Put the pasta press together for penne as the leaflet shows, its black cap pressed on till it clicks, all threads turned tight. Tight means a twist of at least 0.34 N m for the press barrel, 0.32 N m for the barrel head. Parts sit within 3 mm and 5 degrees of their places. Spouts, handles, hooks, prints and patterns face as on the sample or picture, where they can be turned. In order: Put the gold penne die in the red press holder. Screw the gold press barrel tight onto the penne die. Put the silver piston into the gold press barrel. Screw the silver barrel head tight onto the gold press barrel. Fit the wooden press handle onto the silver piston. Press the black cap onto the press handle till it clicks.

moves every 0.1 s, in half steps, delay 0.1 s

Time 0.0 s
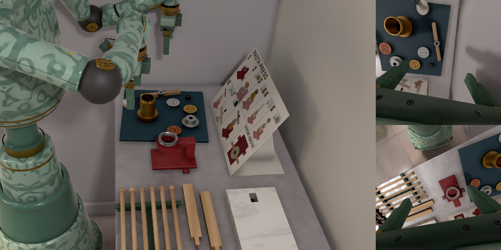C539 R473691509500600500507500600110e462631438 L493704610500600501507499600110e427676598

hold
B500498496
B501492485
B503483470
B504475455
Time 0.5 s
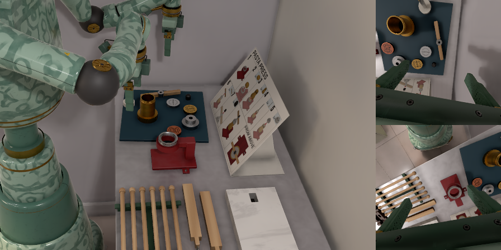C539 R473691506500600499510501599110e460631436 L496704606500600500509500600110e429676596

R502500491 B505468442
L499498494 B505463433
B505460427
B505458425
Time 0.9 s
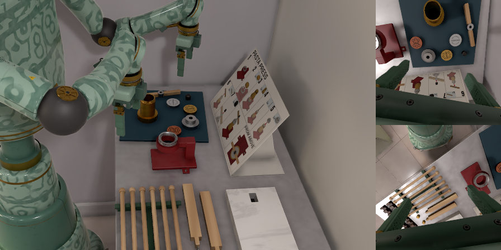C539 R471691476500600500527500596110e448631412 L511704571500600500526500596110e442676576

B505459426
B504461431
B504466439
B504473451
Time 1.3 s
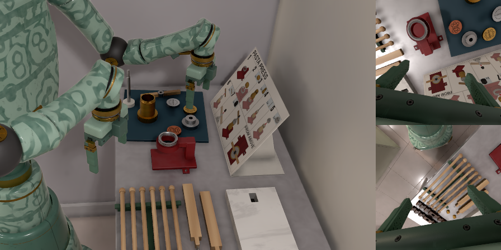C539 R462691442500600500546500589110e426631384 L520704526500600501546499589110e454676545

B503481464
B502489479
hold
hold
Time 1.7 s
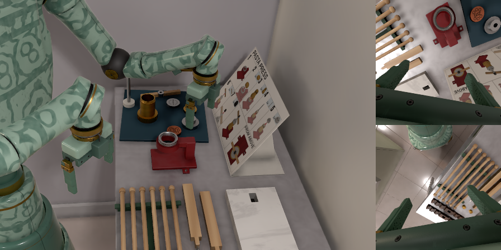C539 R455691428500600500554500584110e412631372 L521704507500600501554499584110e458676529

hold
hold
hold
hold
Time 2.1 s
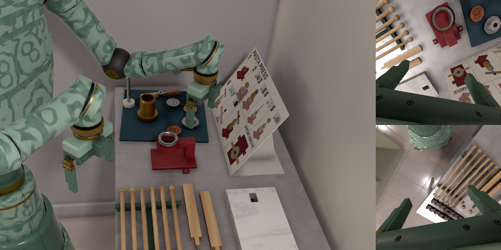C539 R456691429500600500554500584110e412631372 L522704508500600500553499584110e458676529

R499506502e504494498 L499506502e507498530
R499518502e508492496 L499518502e517496565
R500532500e511500495 L499532502e525498581
R500542500e512510497 L499544502e526502576
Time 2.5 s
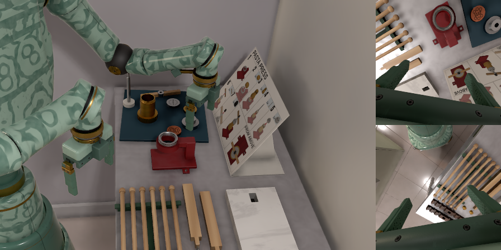C539 R456693429500600500554500584110e413630371 L522706507501600501554499584110e459676535

R500552500e511520498 L499554502e525504568
R498556499e511526498 L499556502e521506555
R498548499e510528497 L499550502e521508543
R500542500e510528497 L499544502499500502500e520512534
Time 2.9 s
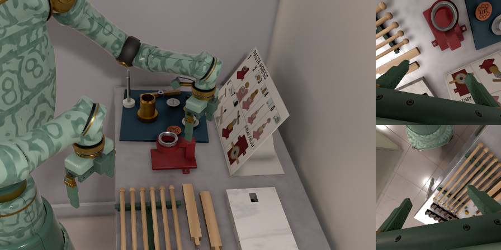C539 R456705429500600500554500584110e415634371 L522717508501600501554499584110e464677548

R500542500e510530497 L500542500e519514529
R500542500e510530497 L500542500e518514526
R497544500e510530497 L500542500e517512525
R497540500e510528497 L499540502e516512522
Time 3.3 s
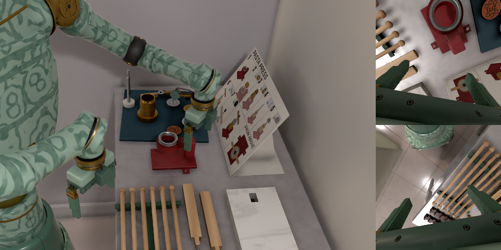C539 R456714429500600500554500584110e417640370 L522727508500600501554499584110e468680555

R498540499e511526498 L499540502e516512522
R500540500e511526498 L500540500e517510520
R500540500e513524499 L500540500e519506519
R500536500e513518499 L500534500e520502520
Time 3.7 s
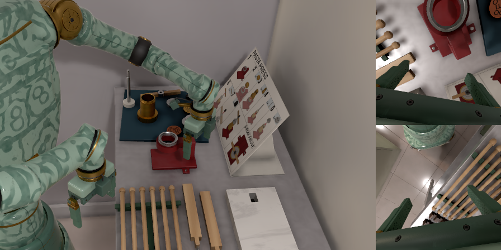C539 R456722429500600500554500584110e419646370 L522735508500600501554499584110e472682559

R497526500e514512498 L497526500e520498520
R497512500e510498500 Le518488516
Re504492501 L499502502500498500500
R500498500
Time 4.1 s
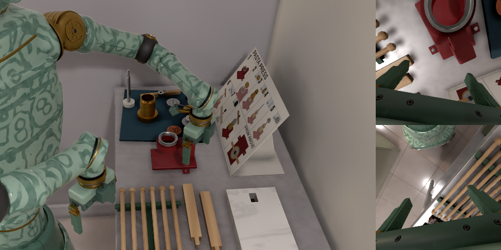C539 R456727429501600500554500584110e422648369 L522740507500600501554499584110e476682563

hold
hold
hold
Le494514495
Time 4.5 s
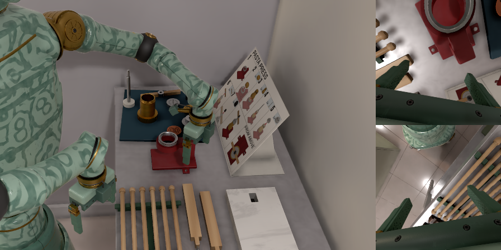C539 R456727429500600500554500584110e422648370 L522740508500600501553499585110e476681563

L498498499e482538487
Le475558477
Le473564470
Le470564463
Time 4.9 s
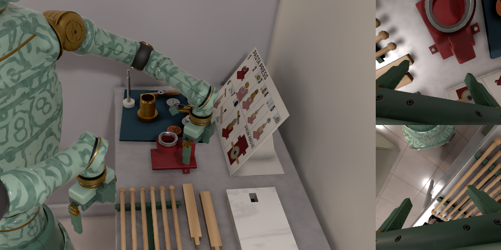C539 R456727429500600500554500584110e422648370 L522740508500600500553500585110e473688561

L501500498e470564456
Le471562449
L498502499501502498500e474550454
Le485526474
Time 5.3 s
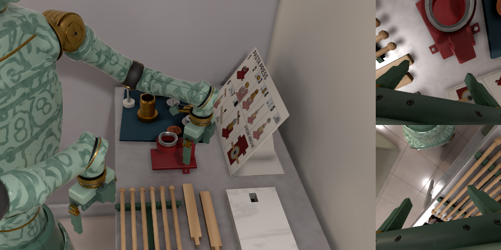C539 R456727429500600500554500584110e422648370 L522740508500600500553500585110e467701552

hold
hold
L501476506500502500500e513476522
L500454517500506500500e523454547
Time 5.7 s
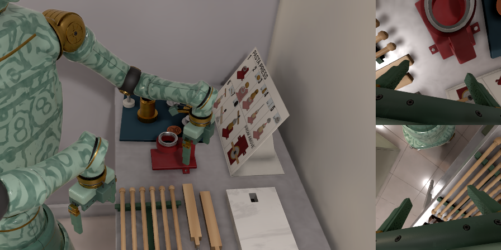C539 R456727429500600500554500584110e422648370 L521740508500600501554499584110e465704548

L498444550500510500500
L493450584499512502500
L491470613499512502500e461470570
L489496626499512502500e444484563
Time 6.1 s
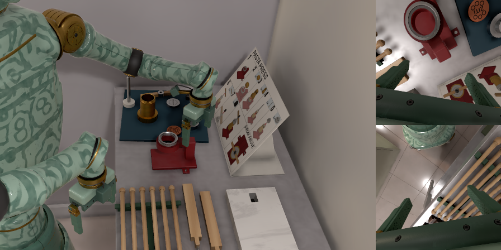C539 R456727429500600500554500584110e422648370 L521729520501600500560499580110e467694561

L490516632500514500500
L491526630500514500464
L490536629502512501500e444532501
L490544629502512501500
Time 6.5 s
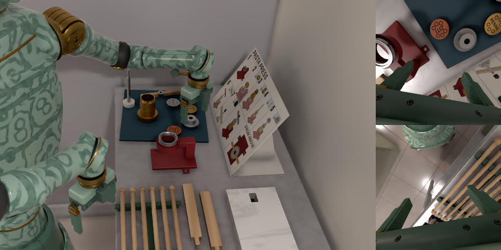C539 R456727429500600500554500584110e422648370 L520732546501600499567500574079e454694570

L490550624502514501500
L490554622503514500500
L490554614503514500500
L490552602503512500500
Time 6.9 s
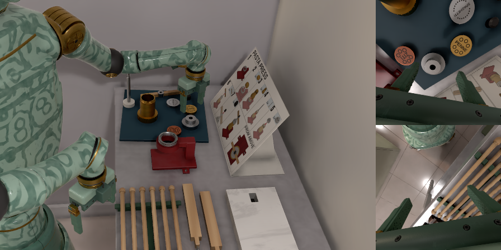C539 R456727429500600500554500584110e422648370 L518742572500600499574500567074e447700568

L492544576503510500500
L493534550503508500500
L497518525
L497508510
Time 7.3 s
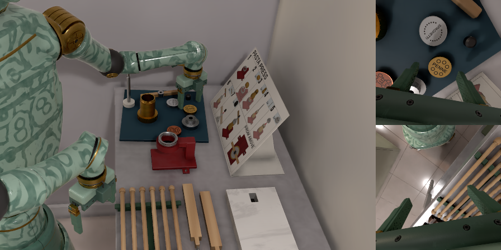C539 R456727429500600500554500584110e422648370 L517750586500600500579500562074e447701568

hold
L497500500500500500500
L498500499
hold
L504508495
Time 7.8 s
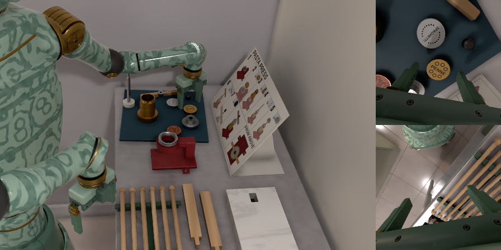C539 R456727429500600500554500584110e422648370 L517751586500600500579500562074e446701568

L509514492
L508520493
L505522496
L500520497
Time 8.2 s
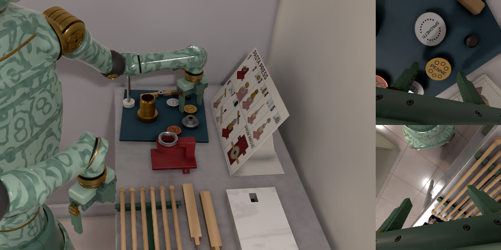C539 R456727429500600500554500584110e422648370 L518754585500600500579500562074e448701567

L498512499501500498500
L500506500
hold
hold
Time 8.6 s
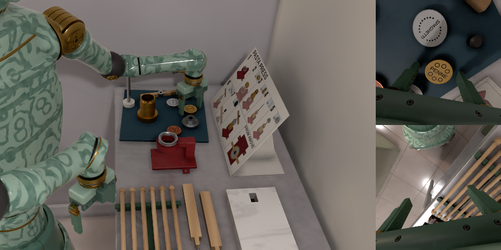C539 R456727429500600500554500584110e422648370 L518757585501600501579499562074e448702566

L500498500500500500460
L499498502500500500460
L499498502500500500460
L500498500500500500490
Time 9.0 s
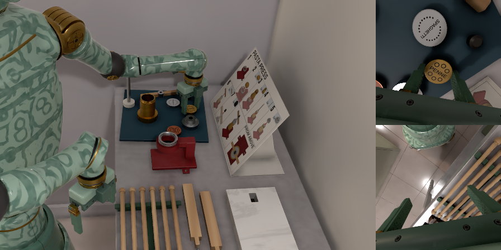C539 R456727429500600500554500584110e422648370 L518757585501600500579499562050e448702566

L500498500500500500490e502504494
L500498500500500500490
hold
hold
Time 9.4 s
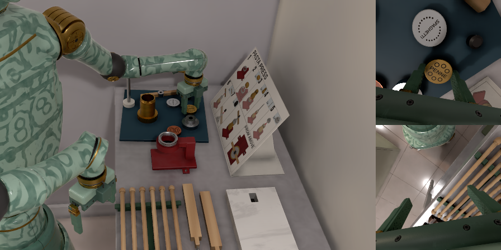C539 R456727429500600500554500584110e422648370 L518757585500600501579499562050e448702565

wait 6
L498498499
hold
hold
L497476500500514500500
L498454496500532500500
L493432475500550500500
L486420452500562500500
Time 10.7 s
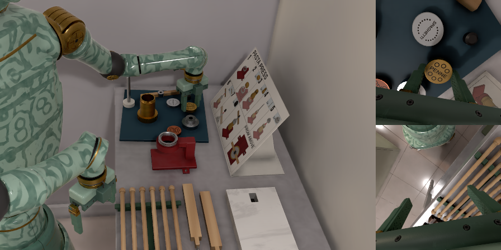C539 R456727429500600500554500584110e422648370 L518752585501600501585499553050e447701567

L477424423500566500500
L471436404499568502500
L468450392499570502500e485488517
L467458389499570502500e495488514
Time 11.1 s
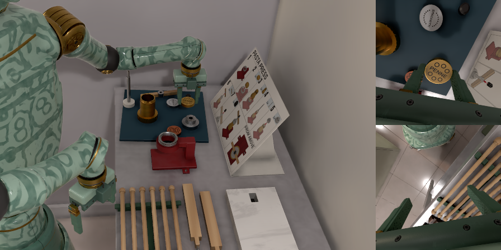C539 R456727429500600500554500584110e422648370 L514738570501600502599499510050e442699572

L467464386497570500500
L466468384497568500500e517464525
L465472382499568502500
L465476382499570502500
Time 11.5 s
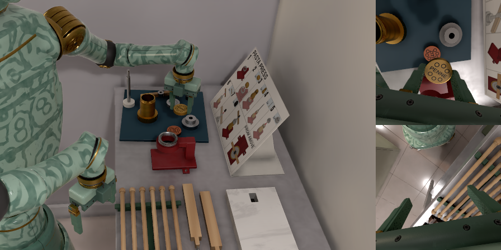C539 R456727429500600500554500584110e422648370 L507730547501600501592499462050e443695575

L468482392497570500500
L471488404497566500500e543498482
L479496427499554502500e534508478
L486500452499538502500e521510481
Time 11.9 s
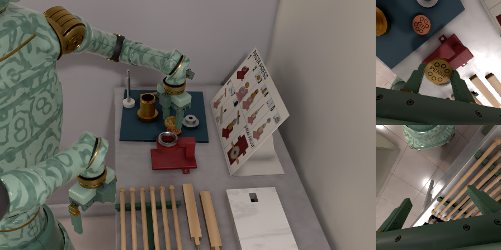C539 R456727429500600500554500584110e422648370 L501727525501600501563500422050e452690575

L492502474497520500500e508508489
hold
hold
hold
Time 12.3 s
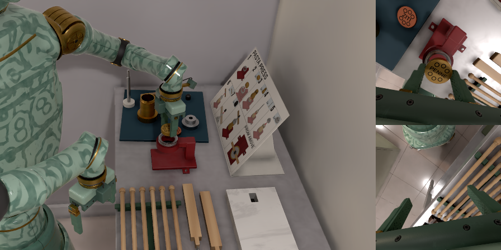C539 R456727429500600500554500584110e422648370 L499728518501600500548500412050e454692572

L499502502
L498510503
L497520500
L497526500
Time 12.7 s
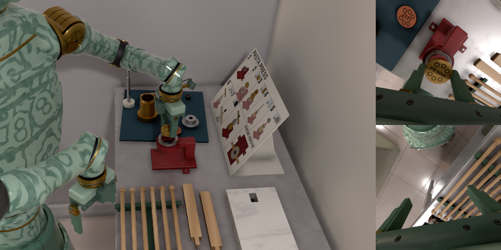C539 R456727429500600500554500584110e422648370 L499729519500600500549500413050e453693572

L500524500
L500522500
L498516499
L498510499
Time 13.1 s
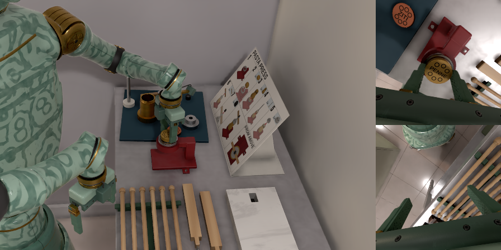C539 R456727429500600500554500584110e422648370 L499735519500600500549500413050e450698569

hold
hold
hold
L499498502500500500524
hold
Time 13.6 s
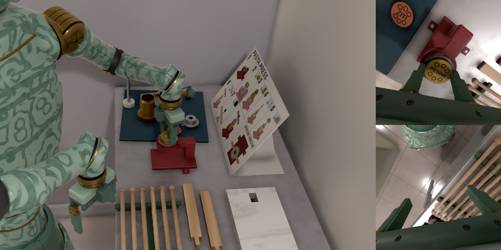C539 R456727429500600500554500584110e422648370 L499736519500600500549500413050e449699569

hold
L500500500
L499492502500490500500e503496502
L497476508500470500500e510478517
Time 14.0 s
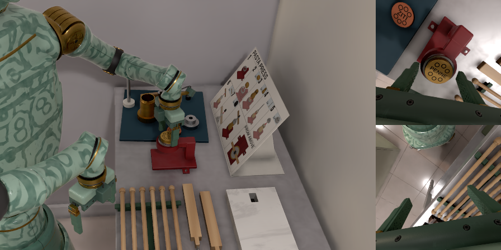C539 R456727429500600500554500584110e422648370 L499736519500600500549500413074e449699569

L490462527500444500500e502456538
L480456555500420500500e480444555
L468462578500408500500e447452555
L461474593502404501500e421468546
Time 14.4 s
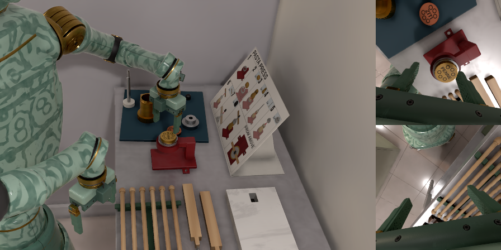C539 R456727429500600500554500584110e422648370 L496728526501600500582499442074e448691576

L459488604502402501500e404484533
L459498609502400501500e397492521
L458506608502402501504e398498510
L459510606502402501500e406500500
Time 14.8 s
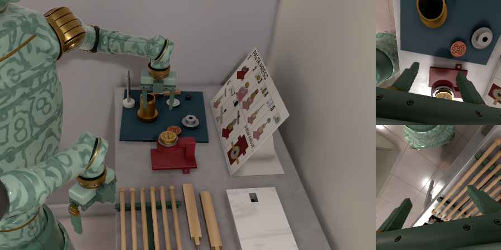C539 R456727429500600500554500584110e422648370 L488726547501600500600499509074e429687583

L461516600502402501500e418500494
L466520590502402501500e433500490
L472520569502412501500e450500490
L480518547502432501500e469502492
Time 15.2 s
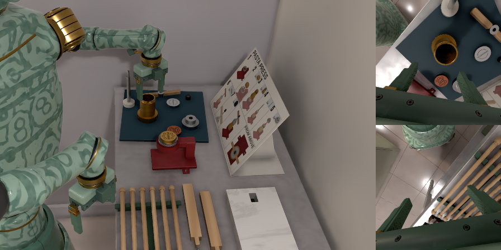C539 R456727429500600500554500584110e422648370 L481729567501600500571499571078e412687582

L488514526502458501500
hold
L499502502
hold
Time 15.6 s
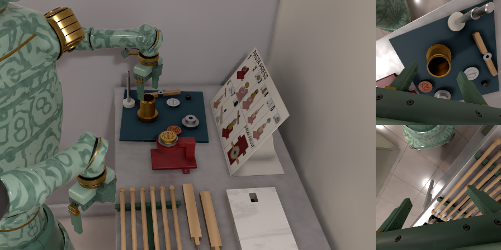C539 R456727429500600500554500584110e422648370 L479731571500600501550499587078e408688581

hold
L499514502
L499530502
L500546500
L501552498e494546464
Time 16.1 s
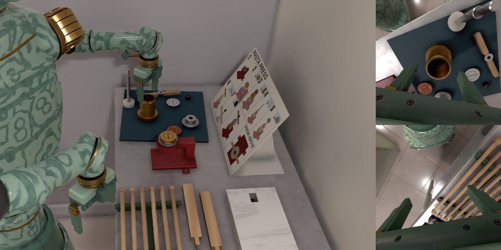C539 R456727429500600500554500584110e422648370 L479734572500600501550499586078e407690580

L500550500501500498500e493544462
L498540499
L498528499
L499518502
